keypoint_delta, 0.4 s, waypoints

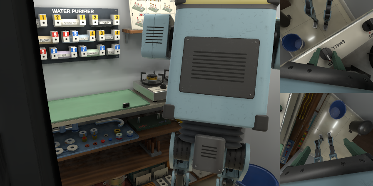R 487 234 1180, 0 100 1, 96 0 -29, 110. L 312 417 1441, -12 90 -41, -96 0 30, 39. Base. Camera 1287, 0 33 95, 100 -1 0

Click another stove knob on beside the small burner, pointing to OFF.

R501500502499501500499501500 L500515499509500500491500504 B500500500
